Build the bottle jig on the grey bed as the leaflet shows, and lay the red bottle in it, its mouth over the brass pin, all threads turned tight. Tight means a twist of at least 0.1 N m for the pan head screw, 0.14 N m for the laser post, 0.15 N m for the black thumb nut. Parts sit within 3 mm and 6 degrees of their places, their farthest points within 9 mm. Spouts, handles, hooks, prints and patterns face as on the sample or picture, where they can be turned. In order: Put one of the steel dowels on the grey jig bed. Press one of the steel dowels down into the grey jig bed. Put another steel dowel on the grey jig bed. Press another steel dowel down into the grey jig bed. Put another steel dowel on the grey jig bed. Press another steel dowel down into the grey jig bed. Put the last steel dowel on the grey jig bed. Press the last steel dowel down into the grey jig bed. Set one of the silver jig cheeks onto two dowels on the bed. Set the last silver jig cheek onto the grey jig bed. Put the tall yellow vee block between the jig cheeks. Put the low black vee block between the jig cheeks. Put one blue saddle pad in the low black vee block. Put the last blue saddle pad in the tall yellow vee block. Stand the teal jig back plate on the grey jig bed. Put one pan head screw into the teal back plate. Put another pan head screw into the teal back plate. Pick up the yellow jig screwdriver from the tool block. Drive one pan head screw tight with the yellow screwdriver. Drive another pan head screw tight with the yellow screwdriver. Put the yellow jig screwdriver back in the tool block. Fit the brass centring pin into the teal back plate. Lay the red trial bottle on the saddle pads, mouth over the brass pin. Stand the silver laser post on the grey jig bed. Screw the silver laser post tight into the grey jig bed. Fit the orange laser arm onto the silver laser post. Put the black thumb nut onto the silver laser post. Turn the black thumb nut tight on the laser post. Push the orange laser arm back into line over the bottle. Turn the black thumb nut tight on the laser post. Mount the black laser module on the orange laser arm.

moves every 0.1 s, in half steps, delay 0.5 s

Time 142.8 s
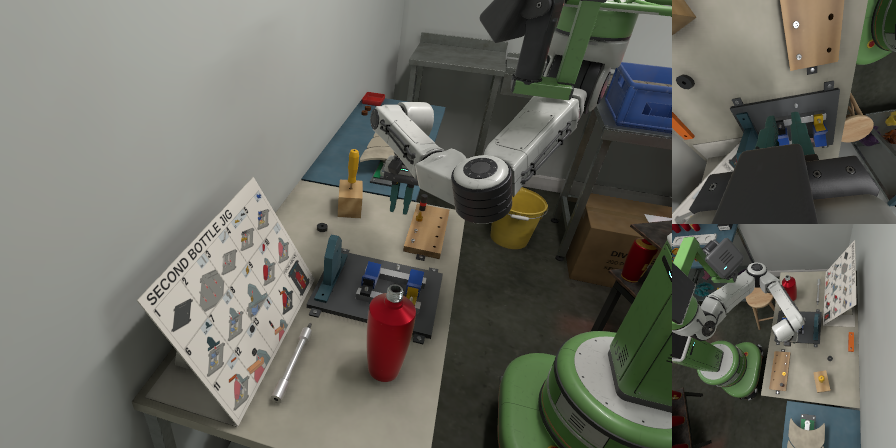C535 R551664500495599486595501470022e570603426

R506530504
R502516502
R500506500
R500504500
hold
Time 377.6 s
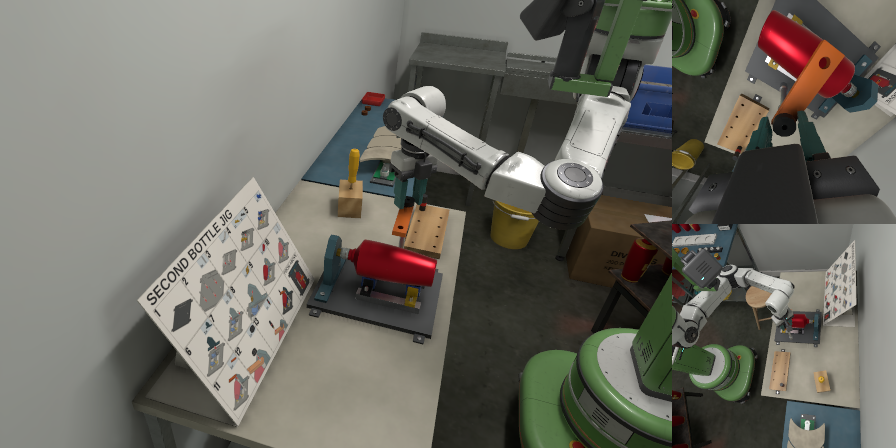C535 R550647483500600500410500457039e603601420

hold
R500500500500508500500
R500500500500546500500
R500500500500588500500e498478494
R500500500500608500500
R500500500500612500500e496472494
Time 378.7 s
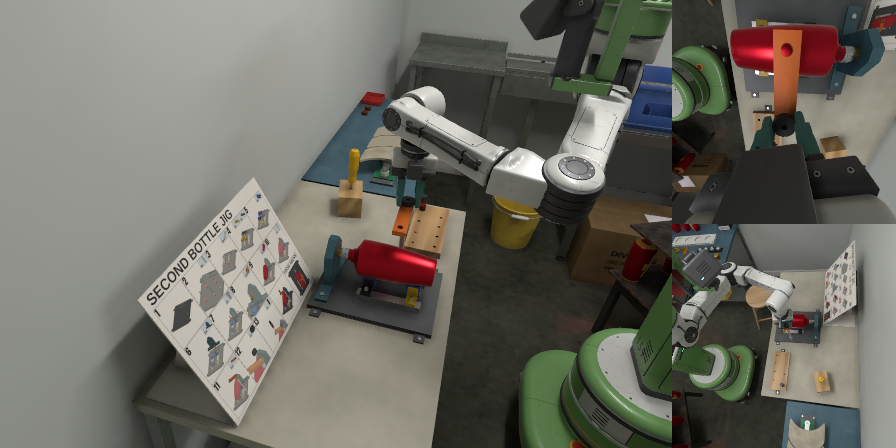C535 R550647483500600500402500518030e602597419

R500500500500614500500e498482498
R500500500500614500500
R500500500500614500500
R500500500500614500500
R500500500500614500500e500502500
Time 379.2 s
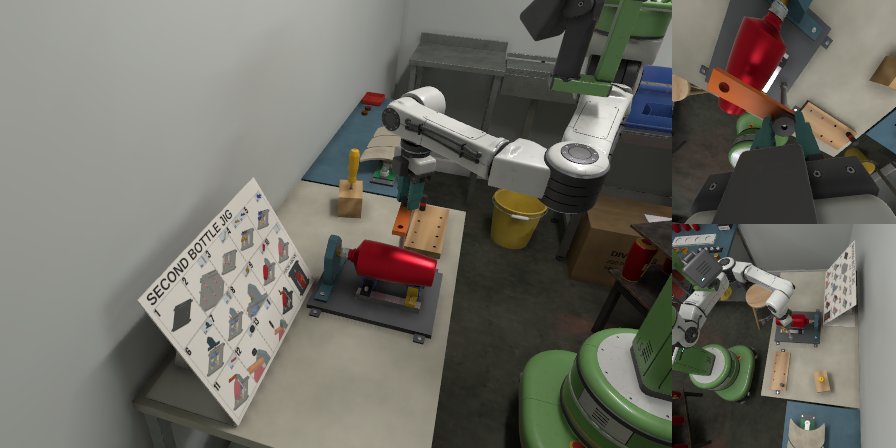C535 R550647483500600500465500594030e602591418

R500500502500614500500
R500500502500612500500
R500500500500614500500e500500500
R500500500500614500500
R500500500500614500500e502502498
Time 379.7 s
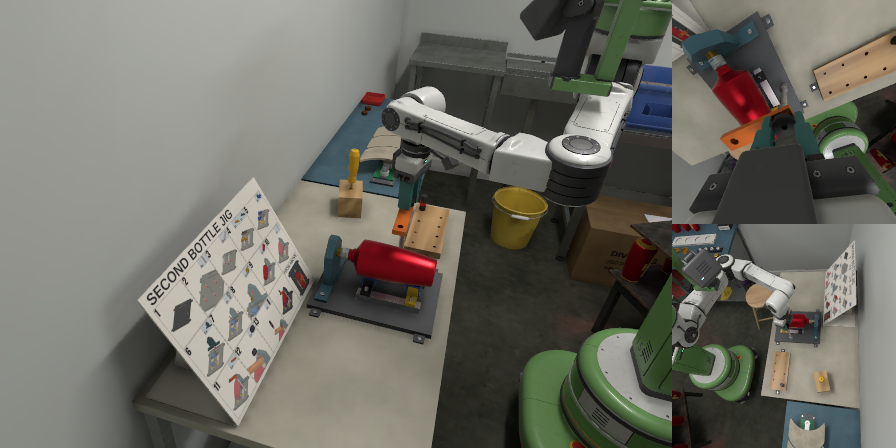C535 R550647483500600500563500578030e601588418

R500500502500614500500
R500500502500614500500
R502500502500614500500e502508500
R502500500500616500500
R500500500500618500500
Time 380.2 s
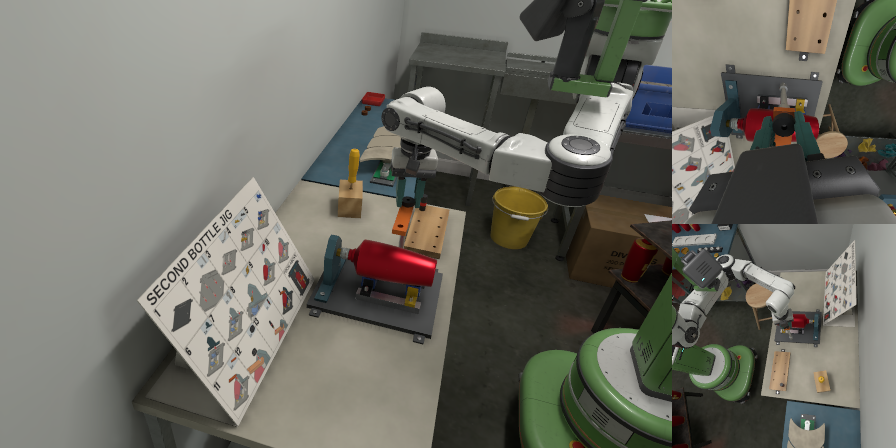C535 R550647483500600500599500486030e601588418

R498500500500618500500e500502500
R500500500500608500500
R500500500500570500500
R500500500500532500500
hold
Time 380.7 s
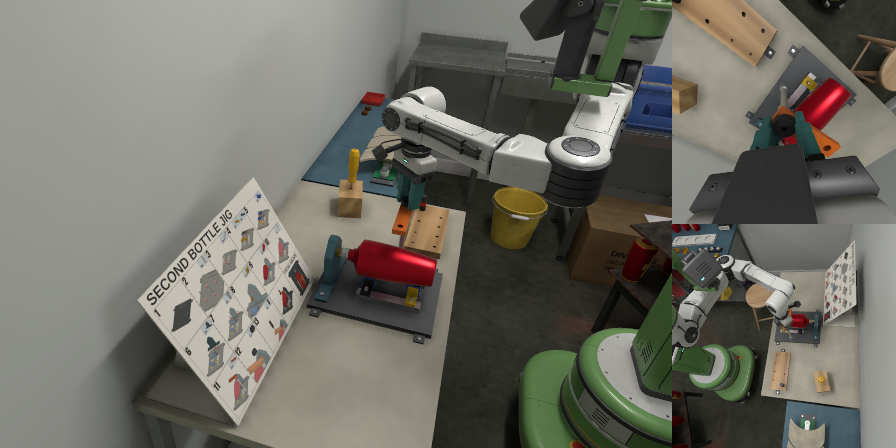C535 R550647483500600500540500408030e601588418

hold
R502500500500502500514
hold
hold
hold
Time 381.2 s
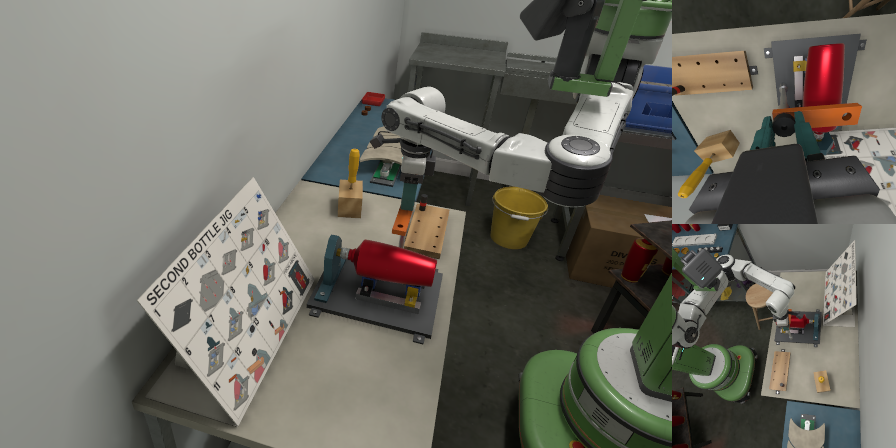C535 R550647483500600500480500402031e601588418

hold
hold
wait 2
R500474504500502500490e496498502
R504452514500506500500e492502504
R517460542500518500500e478504513
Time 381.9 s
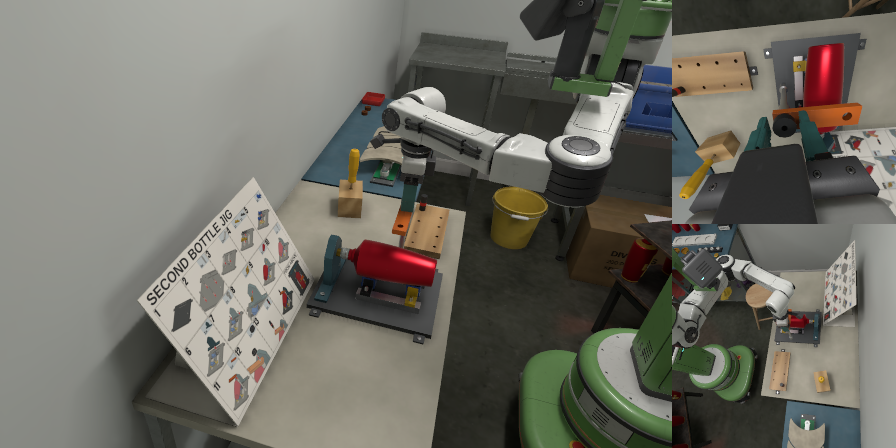C535 R550647483500600500479500402045e601588418

R528482571500528500500
R536496589500536500500
R538498595500538500500
R538500597500538500500e435488552
R538500597500538500500e432482558
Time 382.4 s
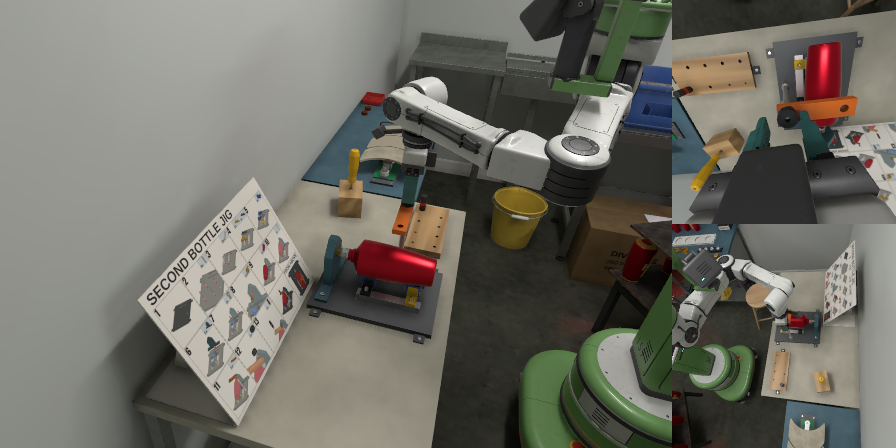C535 R551641485500600500476500403044e600588418

R536506593500538500500e436494560
R536516589502538500500e442508569
R532532583502538500500
R530546577500538500500
R526560569500538500500
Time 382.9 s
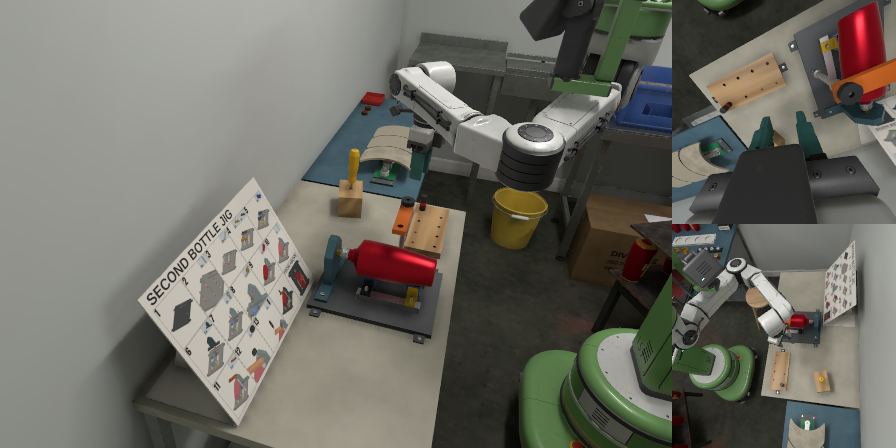C535 R560640509500600500446500416034e587588428

R526570567500538500500
R524574565502538500500
R524574565502538500500
R524574561500538500500
R523572557500534500500
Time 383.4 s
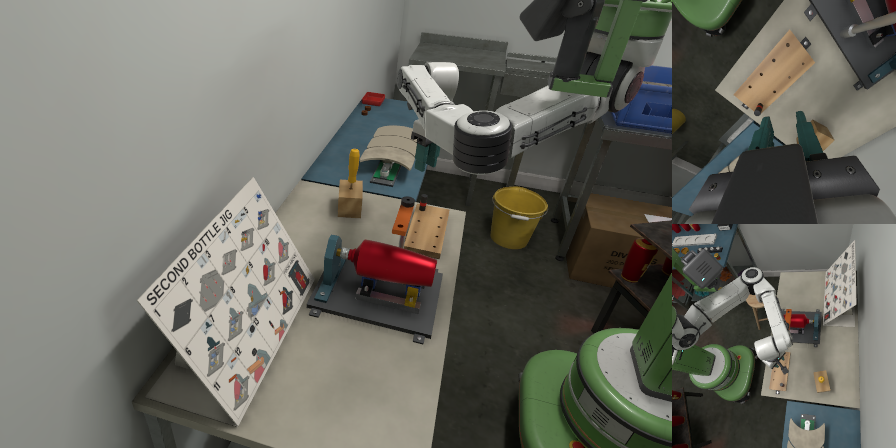C535 R569648531499600500420499440034e572590446

R515562540500524500500
R507548520502512500500
R504532506
R502518502
R500508500
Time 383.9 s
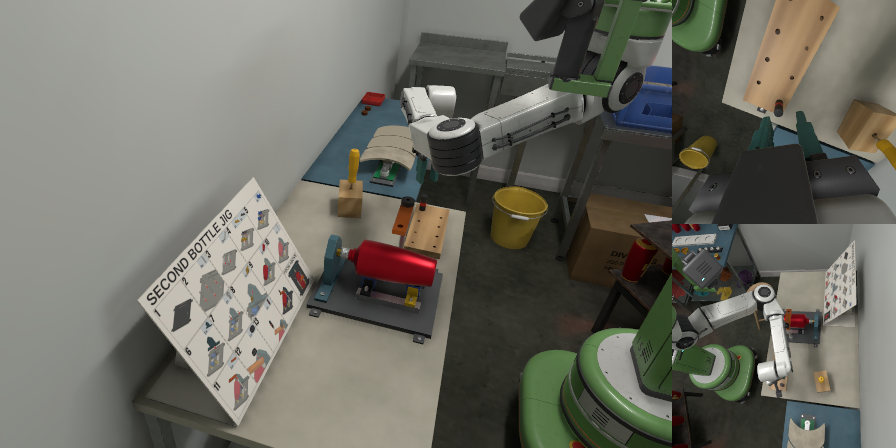C535 R575668547500600500404500471034e565601464

hold
R500500500
R500500500
hold
hold
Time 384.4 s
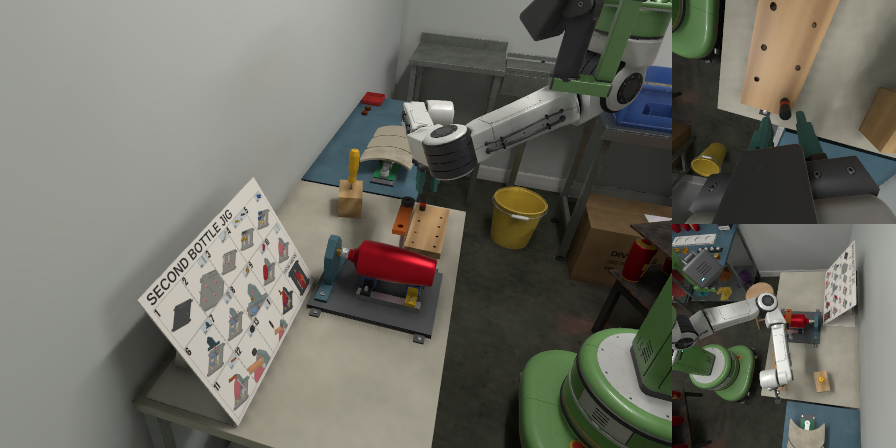C535 R577678552500600501402500479034e565607470

hold
R500516500
R500534500
R500544500
R500544498
R498540498
R500534500
R500522500
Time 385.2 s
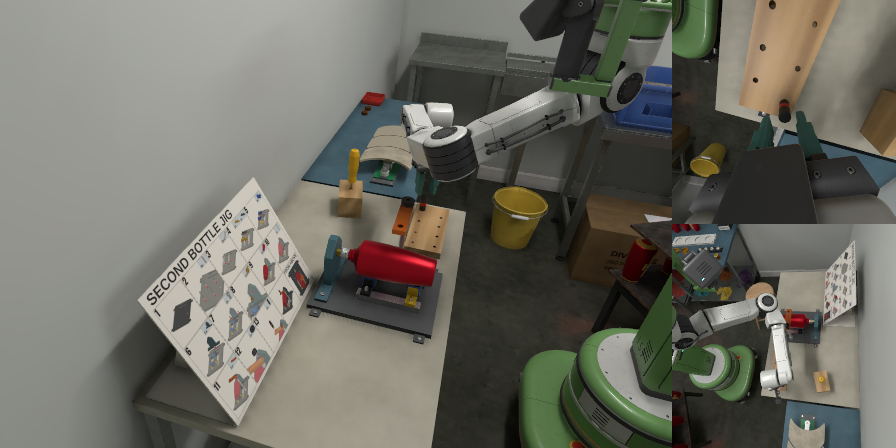C535 R577681551500600501402500479034e565608470

hold
hold
R500498500498500500466
hold
hold
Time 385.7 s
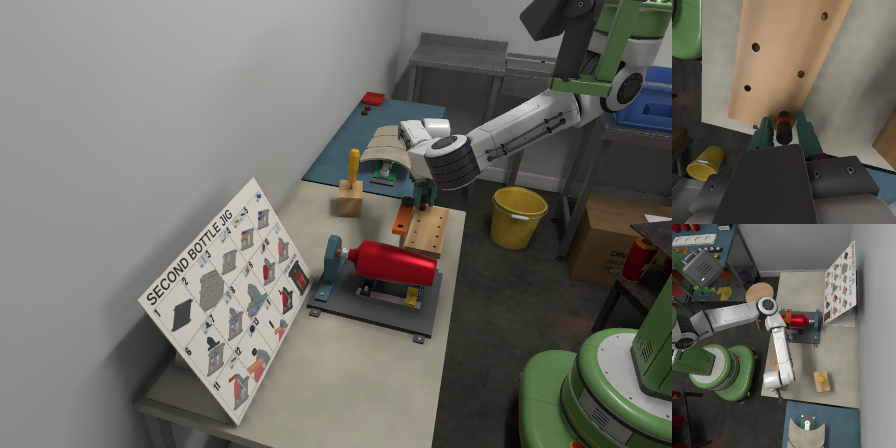C535 R576691551500600501402500479034e568613471

hold
hold
hold
hold
hold
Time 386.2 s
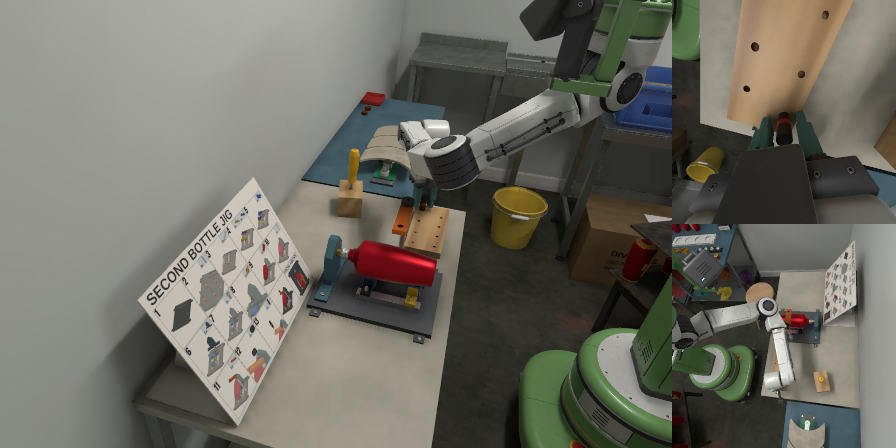C535 R576691551500600500402500479034e568613471

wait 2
R500472500
R500446496502498500500
R496430486500492500500
R491426474500482500500
R483422458500472500500
R479420445500464500500
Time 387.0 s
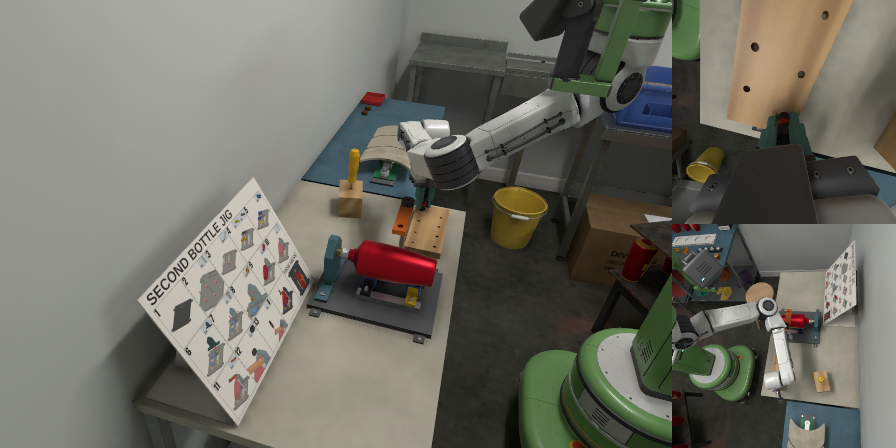C535 R576691551500600500402500479018e568613471

R480418439500462500500
R478418439498462500500
R478420439498460500500
R478420439500460498500
R478418439500460498500
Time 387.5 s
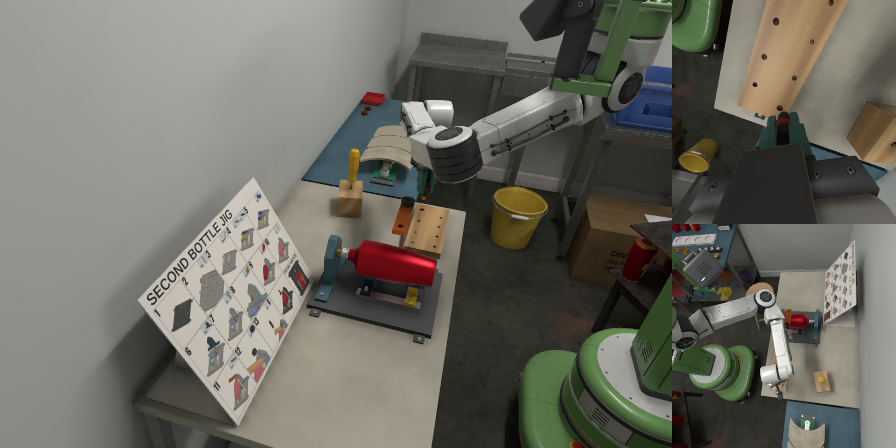C535 R574674546500600501406500467018e567605464

R478420439500460500500
R478428437498462500500
R476436431500462500500e539476449
R470452423500460500500
R468470417500460500500e555504443
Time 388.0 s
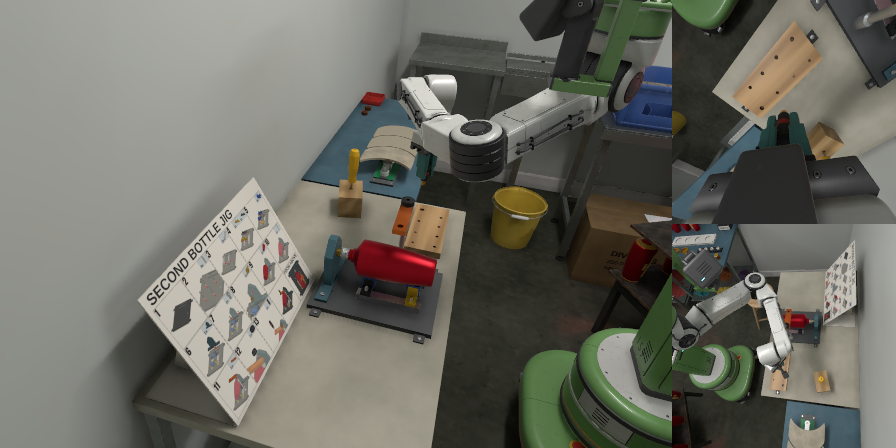C535 R568653530500600501423500436018e572594447

R466486411498460500500e557508447
R464496405498462500500
R462500403500462500500
R464500403500460500500
R464500403500460500500
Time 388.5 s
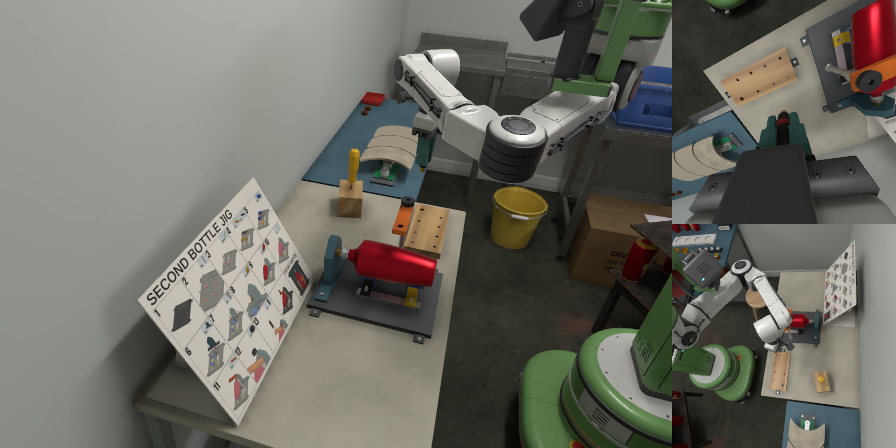C535 R562635512500600501451500413018e582587433

R462500403500460500500e547480469
R462500405498462500500e541474473
R464502409498464500500e533486481
R474516433500472500500e526504487
R485528458500482500500
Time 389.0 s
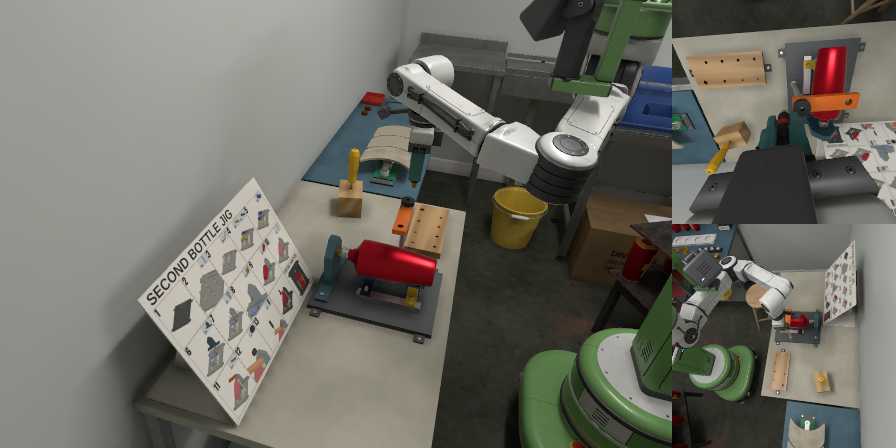C535 R552633487500600501485501401018e598589420

R494526482
R498518496
R500510500
hold
hold
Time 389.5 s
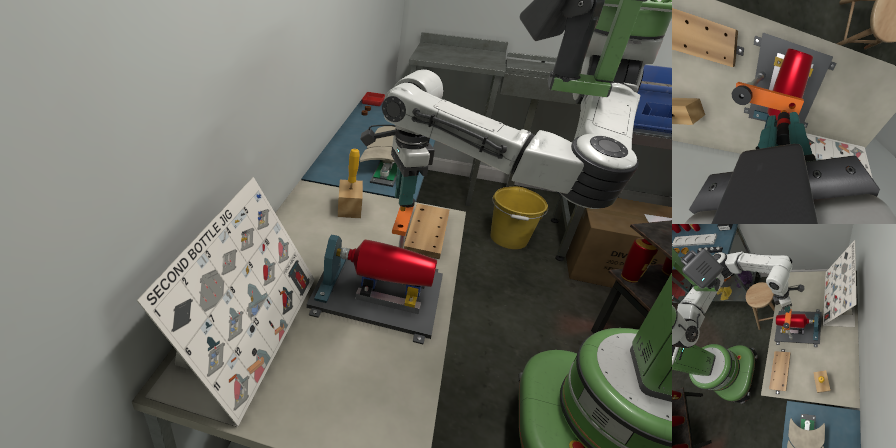C535 R543635464501600501518501402018e608586414

R500500502
hold
hold
hold
R504504500500498500500
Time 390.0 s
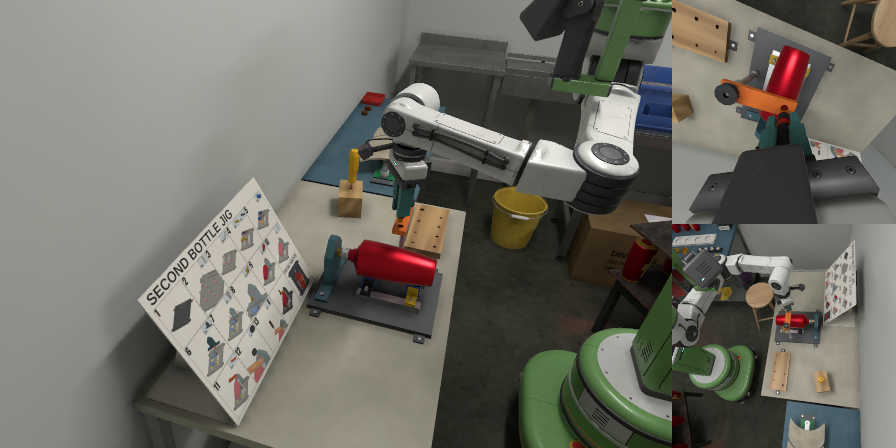C535 R543639462500600500521500402018e609588414

R506510500
R504518500
R502522500
R500524500
R500522502
R500514502
hold
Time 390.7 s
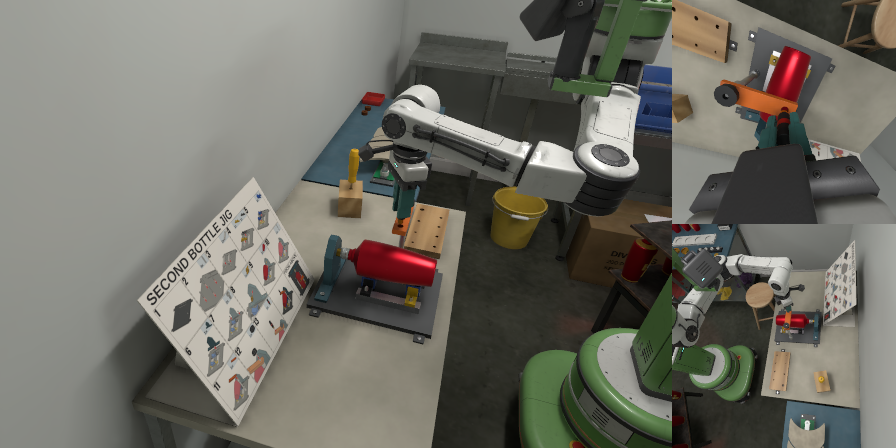C535 R543640462500600500522500402018e610589414

hold
R502502502500500500516
hold
hold
hold
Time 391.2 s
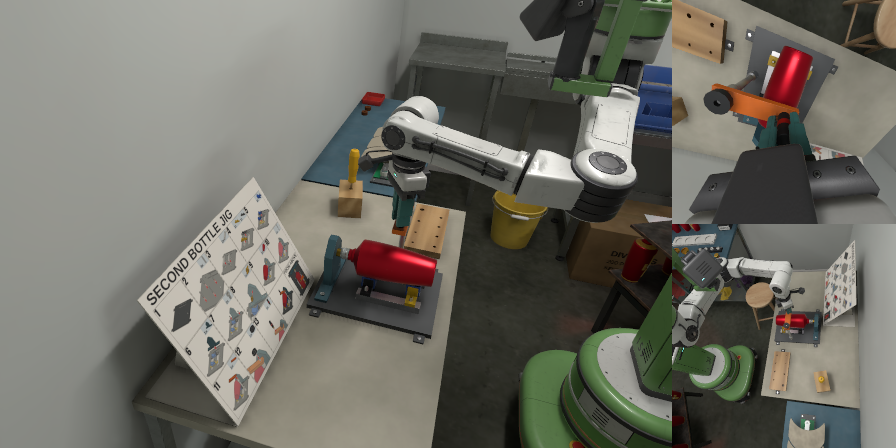C535 R543645462500600500522500402018e610592414

R500500500
hold
hold
hold
R500476500
R500452500500500500540
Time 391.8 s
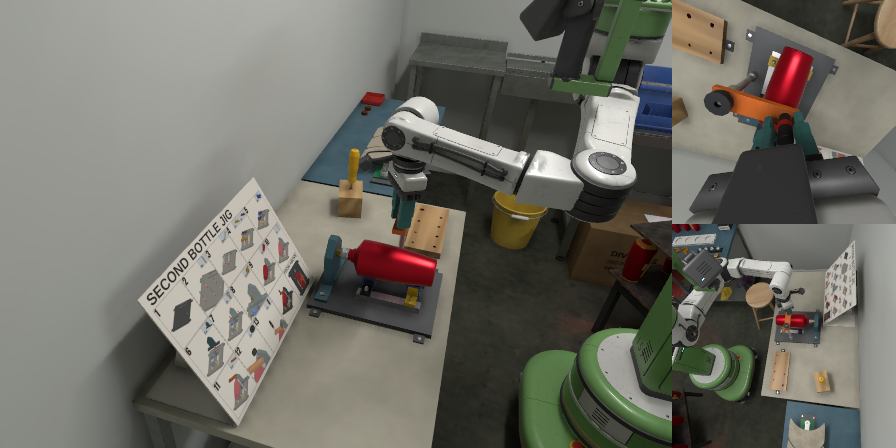C535 R543646462500600500522500402033e610593414

R500440508500500500540
R498442518500500500540
R493448546500500500540
R490456568500500500540e447500529
R490466572500500500540e445508533
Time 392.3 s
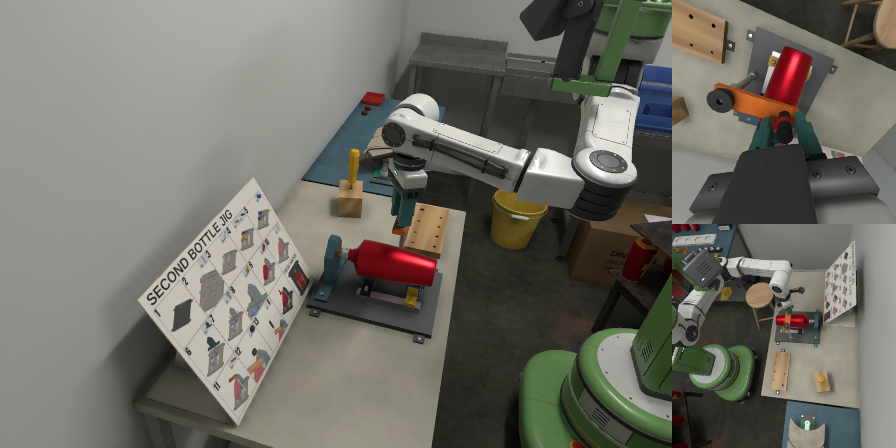C535 R543642462500600500522500402034e610592414

R493478558500500500540
R495488532500500500536
R498496512
hold
hold
